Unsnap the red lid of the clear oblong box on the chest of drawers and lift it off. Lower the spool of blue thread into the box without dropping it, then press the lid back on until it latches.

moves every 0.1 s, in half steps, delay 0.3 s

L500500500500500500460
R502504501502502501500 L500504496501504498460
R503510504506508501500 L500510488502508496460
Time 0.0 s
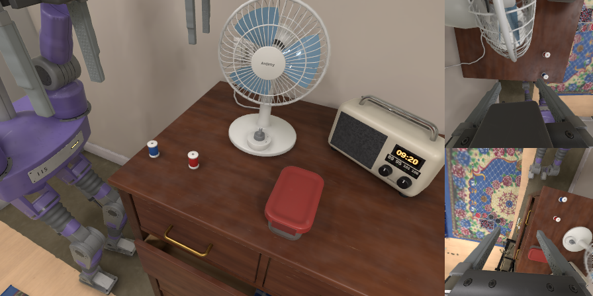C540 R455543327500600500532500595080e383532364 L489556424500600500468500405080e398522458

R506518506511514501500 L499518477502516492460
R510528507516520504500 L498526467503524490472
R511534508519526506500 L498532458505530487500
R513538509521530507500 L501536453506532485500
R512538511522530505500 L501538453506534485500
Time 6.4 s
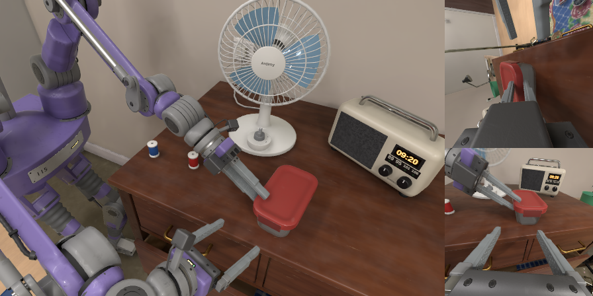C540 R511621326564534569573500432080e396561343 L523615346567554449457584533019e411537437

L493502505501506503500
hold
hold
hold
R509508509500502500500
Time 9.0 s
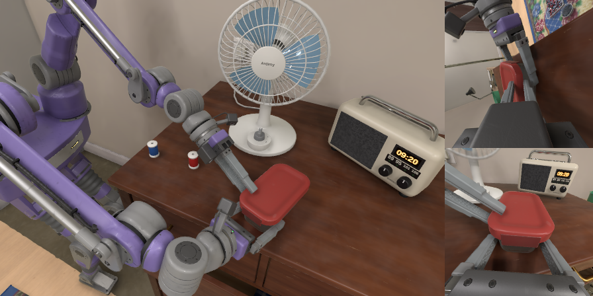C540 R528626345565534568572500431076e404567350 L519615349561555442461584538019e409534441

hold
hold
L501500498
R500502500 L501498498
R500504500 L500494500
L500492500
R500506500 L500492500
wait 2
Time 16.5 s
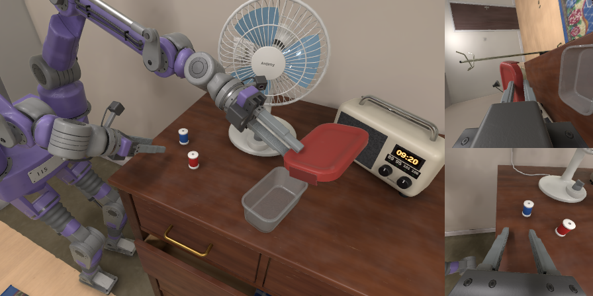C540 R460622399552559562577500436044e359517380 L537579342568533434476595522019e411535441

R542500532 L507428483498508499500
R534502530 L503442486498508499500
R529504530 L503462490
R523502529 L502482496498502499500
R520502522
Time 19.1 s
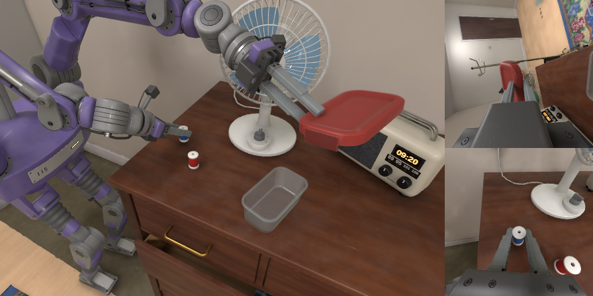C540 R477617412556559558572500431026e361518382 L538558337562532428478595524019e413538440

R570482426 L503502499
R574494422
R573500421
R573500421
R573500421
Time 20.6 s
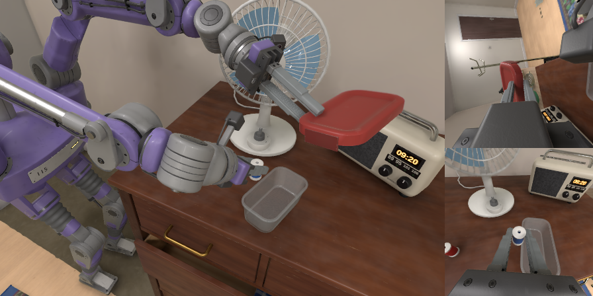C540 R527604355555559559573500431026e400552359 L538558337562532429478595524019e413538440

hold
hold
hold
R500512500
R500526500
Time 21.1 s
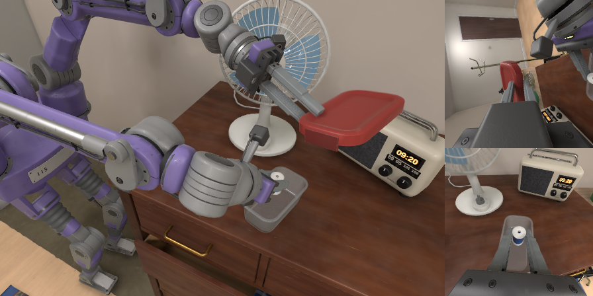C540 R533604349556559558572500431026e404560356 L538558337562532428478595524019e413538440

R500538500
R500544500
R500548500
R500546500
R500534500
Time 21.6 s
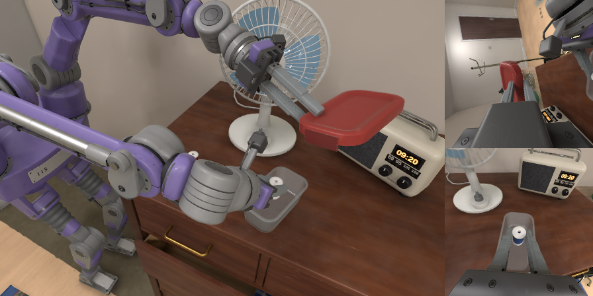C540 R533611349556559558572500431026e404561356 L538558337562532428478595524019e413538440

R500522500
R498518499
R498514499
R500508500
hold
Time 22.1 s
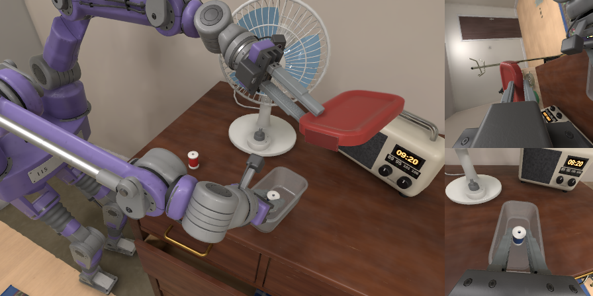C540 R533620349556559558572500431026e405563356 L538558337562532428478595524019e413538440

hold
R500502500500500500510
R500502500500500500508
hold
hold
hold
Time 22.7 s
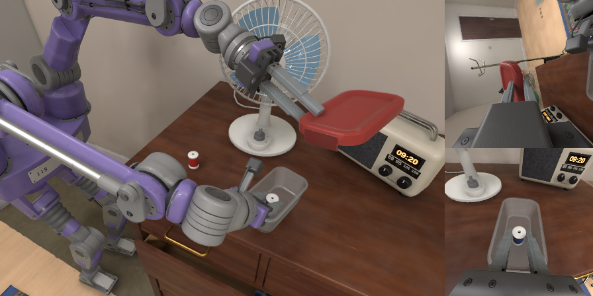C540 R533621349556559558572500431026e405563356 L538558337562532428478595524019e413538440

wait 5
R498494499 L496506503
R494482494 L490518506
R487466486 L482536513500498500500
R482450479 L472556519502496501500
R469448465 L463570523502494501500
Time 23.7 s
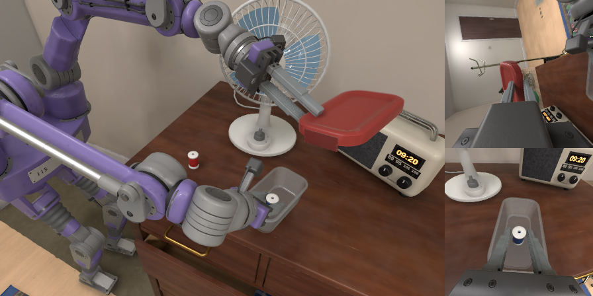C540 R532621349556559558572500431034e405562356 L538559338562532428478595524019e412536441

R451462448 L456578526500494500500
R441478436 L455582528500496500500
R442492434 L455584528502496501500
R450500445 L457584529502494501500
R464502462 L457584529502494501500
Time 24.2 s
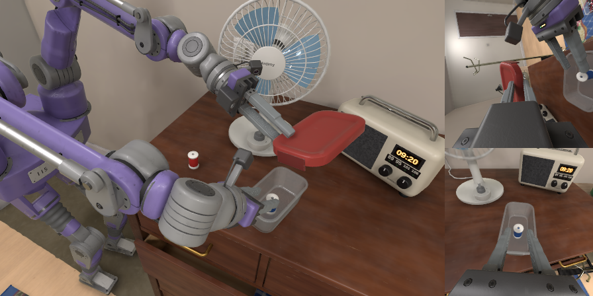C540 R523610339556559558572500431034e398554353 L528577344565532431478595522019e405530445

R480500478 L461580526502494501500
R493500492 L469576519
L484564509502498501500
L498544499
L506526494
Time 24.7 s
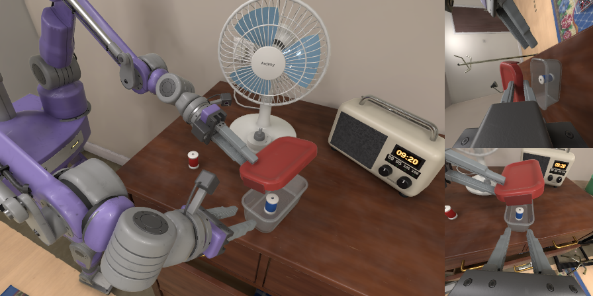C540 R513609328556559558572500431034e394551350 L517599352569532435477595522019e404529445

hold
hold
hold
R500500500500500500466 L503508499498500499500
L505518496
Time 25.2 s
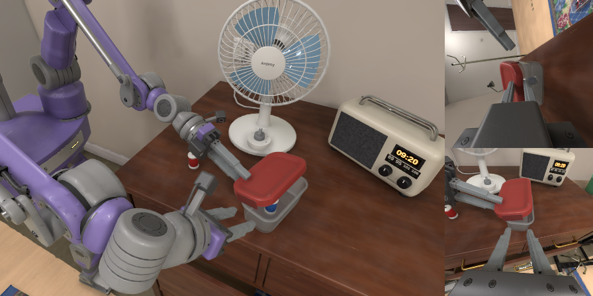C540 R513609328556559558572500431034e394551350 L516608351569533435476595522019e407531443

L507524492498500499500
L507524492
L508516493
L509506491
L509502491501500503500
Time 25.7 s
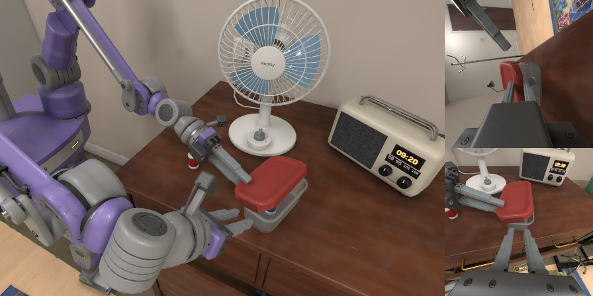C540 R513609328556559558572500431007e394551350 L517612350569531435477595521019e410534441

L508500493503500504500
L505500496504500505500
L502502496507500508500
L502502496509500509500
L503500499507500508500
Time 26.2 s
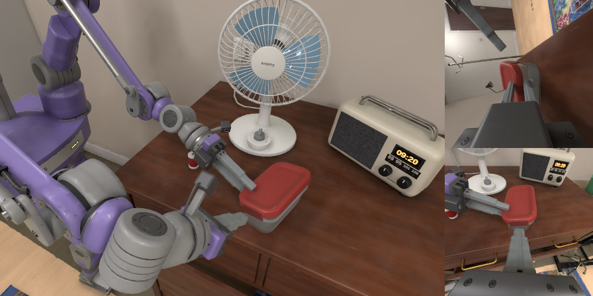C540 R513609328556559558572500431000e394551350 L519614348568534435475594522019e411536440

L503500499506500506500
L503502499506500506500
L501502498506500506500
L501500498504500505500
L501500498504500505500
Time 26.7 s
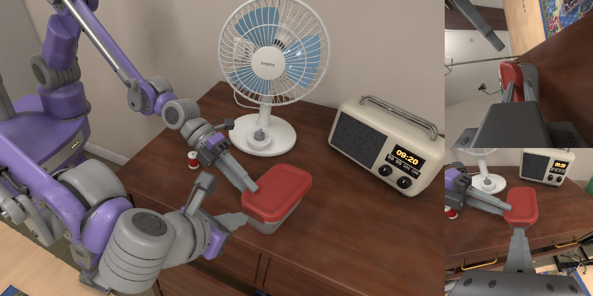C540 R513609328556559558572500431000e394551350 L520614348566543438468590529019e410535440

L502500501504500505500
L502500501
hold
hold
hold
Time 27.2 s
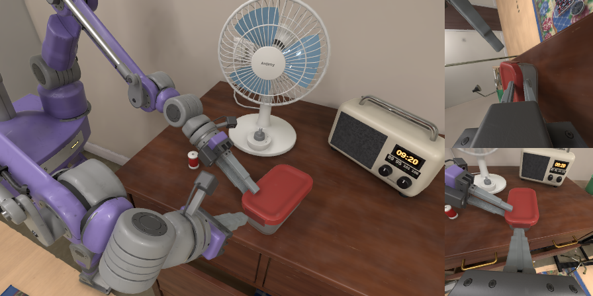C540 R513609328556559558572500431000e394551350 L520614348564549440464587533019e410535440

R507498508502500501500 L500500500500500500511
R516496520503502504500
R531494535504506505500
R544492549506506506500
R555492557505506507500
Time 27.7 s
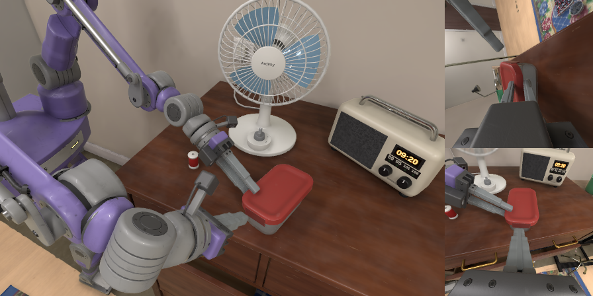C540 R514609329556559559572501431000e395552350 L520614348564549440464587533019e410535440

R561494560505506507500 L500502500
R559500555500500500500 L500502500501500503500
R550504546493494492500 L500502500504500505500
R535504533492492489500 L500502500504500505500
R521504520496494491500 L498502499504500505500
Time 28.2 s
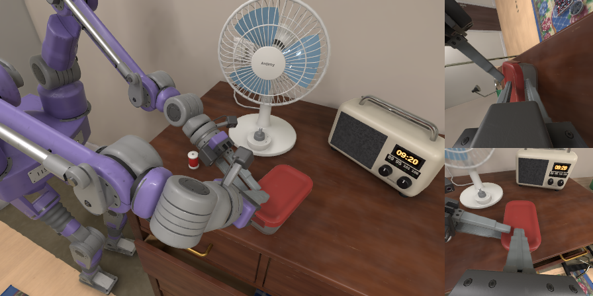C540 R528607343555559559569508428000e403559355 L520614348564549440464587533030e410535440

R509502509 L500502500
hold
R500500500
hold
R500502500
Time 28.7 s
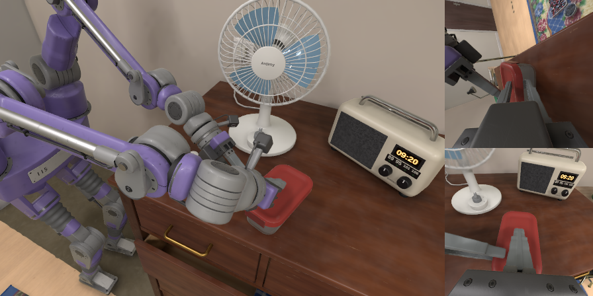C540 R535608350556558559572500431000e405563356 L520615348562553442461585536030e410535440

R501510498
R503518499500498500500
R503520499
R500518500
R498518499
R501524498497500501500
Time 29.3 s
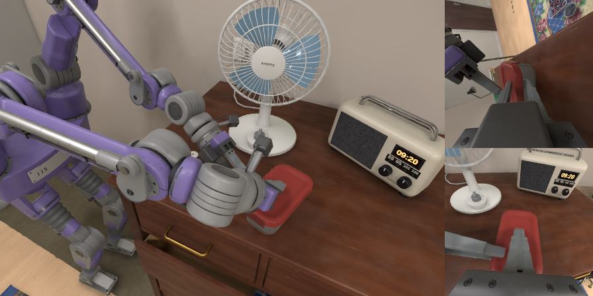C540 R535610350556558559573500431000e406565356 L520615348562553442461585536030e410535440

R504530497
R505532498
R505534498
R506534497
hold
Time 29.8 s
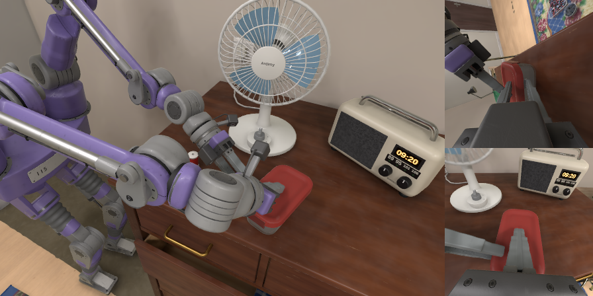C540 R534611350557556560573500431000e406565355 L520615348562553442461585536030e410535440

R508532498
R508526498
R505516498
R505504498
R504492500
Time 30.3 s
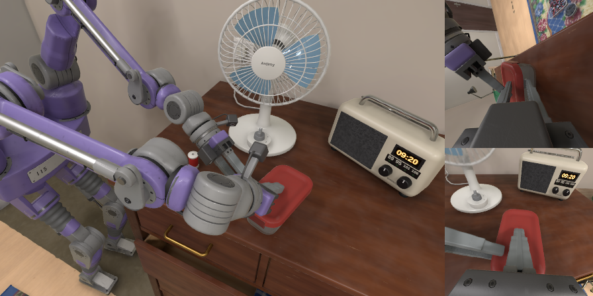C540 R534611350557556560573500431000e406565355 L520615348562553442461585536030e410535440

R502484501
R500480500
R500488500
R500496500
hold
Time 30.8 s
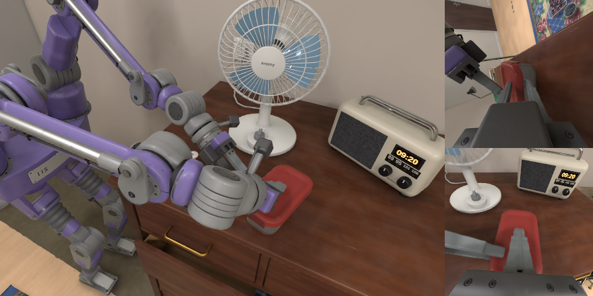C540 R535610350556558559573500432000e406565356 L521615348562553442461585536030e410535440

hold
R493492492500500500540 L489498508500500500518
R485484482500500500540 L479492518
R470472468500500500540 L469478528
R459464455500500500540 L462466536
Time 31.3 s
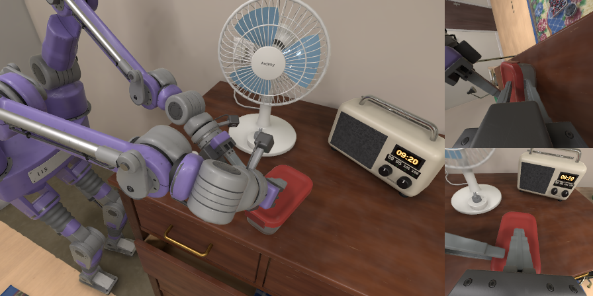C540 R535608349556559559573500432000e406564356 L520615348562553442461585536030e409534440

R453460449500500500540 L457456538
R454462450500500500535 L457450538
R465472463 L468460530
R478482477 L481474519
R491492488 L491488509
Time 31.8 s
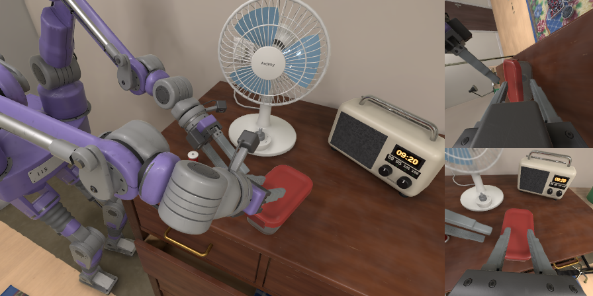C540 R525599339556559559573500431050e399555352 L511606357562553442461585536048e399525449

hold
hold
hold
hold
hold
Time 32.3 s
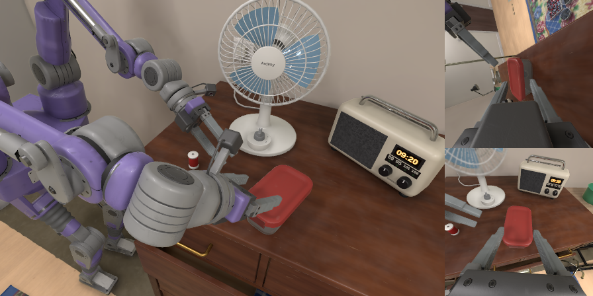C540 R521595334556559559573500431064e397554351 L507601361562553442461585536048e395522452

hold
hold
hold
hold
hold
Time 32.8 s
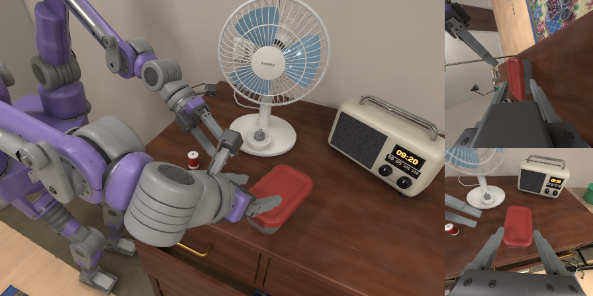C540 R521596334556559559573500431064e397554351 L507601360562553442461585536048e395522452

hold
hold
hold
hold
hold
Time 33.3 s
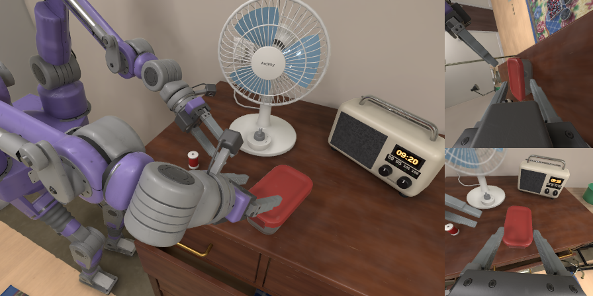C540 R521596334556559559573500431064e397554351 L507601360562553442461585536048e395522452

done
